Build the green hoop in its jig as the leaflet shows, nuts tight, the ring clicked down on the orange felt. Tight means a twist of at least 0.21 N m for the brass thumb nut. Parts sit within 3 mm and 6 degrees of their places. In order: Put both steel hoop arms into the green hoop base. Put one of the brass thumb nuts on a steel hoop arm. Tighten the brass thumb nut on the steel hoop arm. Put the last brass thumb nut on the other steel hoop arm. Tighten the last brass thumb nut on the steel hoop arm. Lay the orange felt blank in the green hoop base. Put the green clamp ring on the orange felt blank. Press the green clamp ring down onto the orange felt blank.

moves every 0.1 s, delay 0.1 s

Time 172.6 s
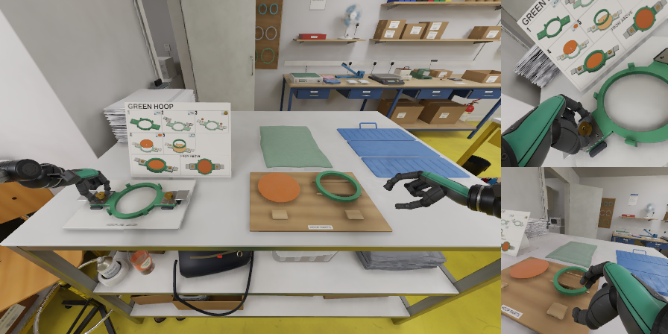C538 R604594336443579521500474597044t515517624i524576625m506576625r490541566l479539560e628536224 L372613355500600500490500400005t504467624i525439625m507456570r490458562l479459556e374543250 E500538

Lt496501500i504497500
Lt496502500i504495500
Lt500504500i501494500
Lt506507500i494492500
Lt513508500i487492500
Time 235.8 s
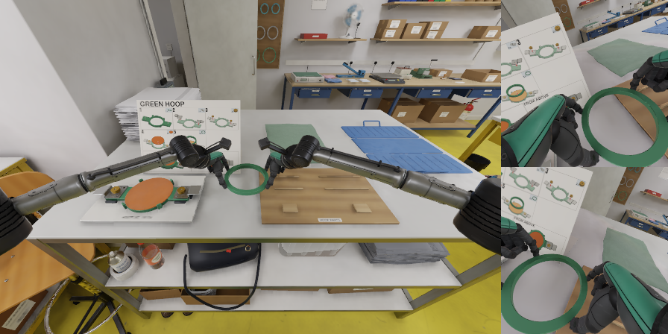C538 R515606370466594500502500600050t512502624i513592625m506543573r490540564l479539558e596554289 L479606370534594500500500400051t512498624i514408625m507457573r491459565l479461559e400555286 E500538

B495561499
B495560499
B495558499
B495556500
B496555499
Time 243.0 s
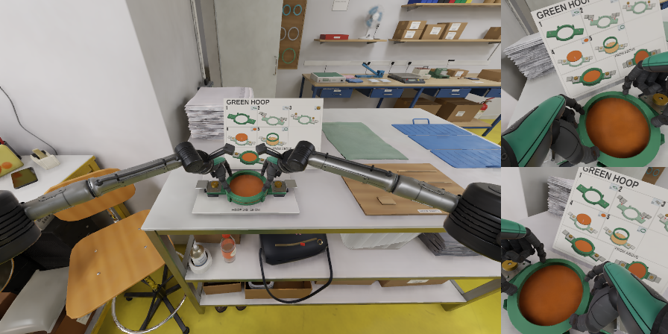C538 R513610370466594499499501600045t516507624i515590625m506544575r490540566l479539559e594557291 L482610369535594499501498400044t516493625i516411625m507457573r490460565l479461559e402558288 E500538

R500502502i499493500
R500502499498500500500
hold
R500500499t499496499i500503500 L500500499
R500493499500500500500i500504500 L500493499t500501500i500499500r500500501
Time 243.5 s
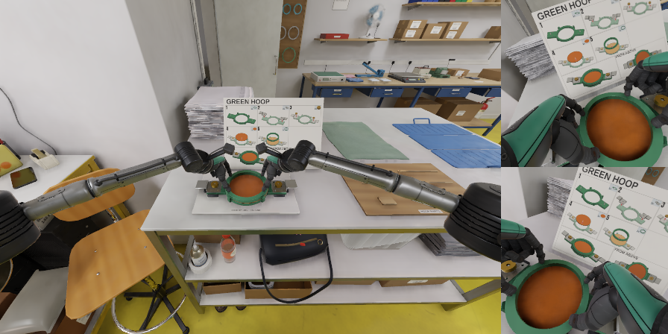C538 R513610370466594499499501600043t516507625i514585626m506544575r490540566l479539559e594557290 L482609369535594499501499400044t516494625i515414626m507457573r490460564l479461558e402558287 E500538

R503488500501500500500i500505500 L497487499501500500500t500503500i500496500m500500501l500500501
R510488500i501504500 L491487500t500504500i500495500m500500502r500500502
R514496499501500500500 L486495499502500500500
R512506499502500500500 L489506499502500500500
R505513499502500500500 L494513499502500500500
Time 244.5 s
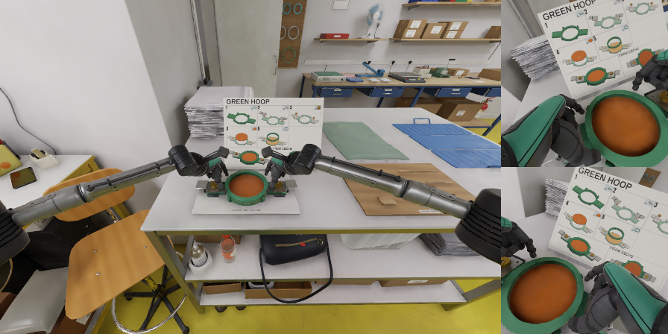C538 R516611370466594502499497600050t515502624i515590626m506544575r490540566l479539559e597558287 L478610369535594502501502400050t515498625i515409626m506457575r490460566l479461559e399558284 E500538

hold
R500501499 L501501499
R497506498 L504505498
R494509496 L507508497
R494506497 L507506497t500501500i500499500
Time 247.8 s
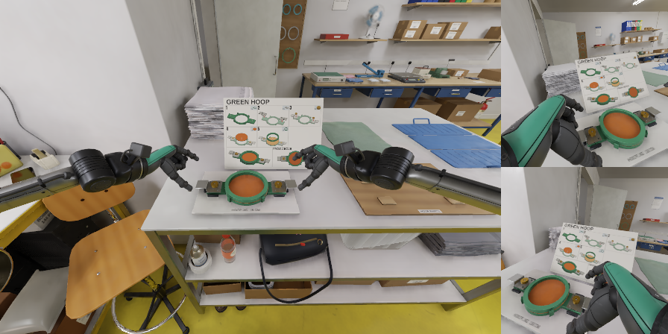C538 R536581349443580521499474597061t515495624i515598626m506544574r491540566l478539560e624547255 L458581348557580522499526404061t515505624i515401625m506457574r490460566l479461560e374544251 E500538

L500500501500500499500
hold
hold
hold
hold
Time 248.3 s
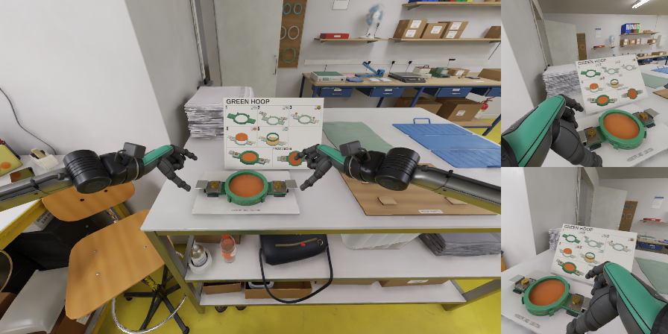C538 R537581349442579521499474597061t515495624i515598626m506544574r491540566l478539560e624546254 L458581348558579521500527404061t515505624i515401625m506457574r490460566l479461560e374544249 E500538

hold
hold
hold
hold
hold
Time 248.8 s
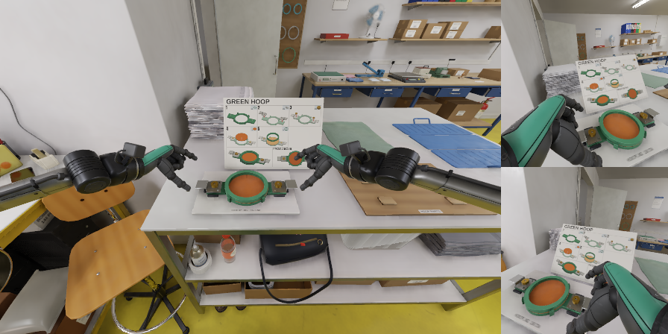C538 R537581349442579521499474597061t515495624i515598626m506544574r491540566l478539560e624546254 L458581348558579521500527404061t515505624i515401625m506457574r490460566l479461560e374544249 E500538

hold
hold
hold
hold
hold
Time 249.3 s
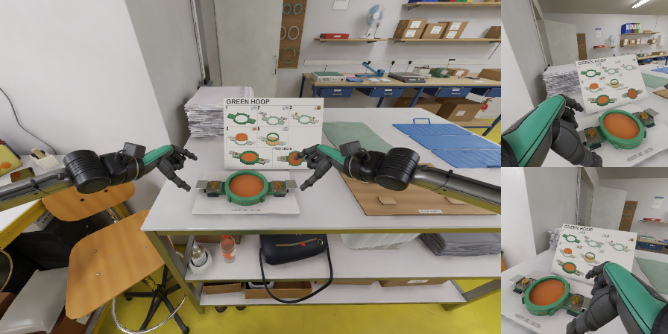C538 R537581349442579521499474597061t515495624i515598626m506544574r491540566l478539560e624546254 L458581348558579521500527404061t515505624i515401625m506457574r490460566l479461560e374544249 E500538

done
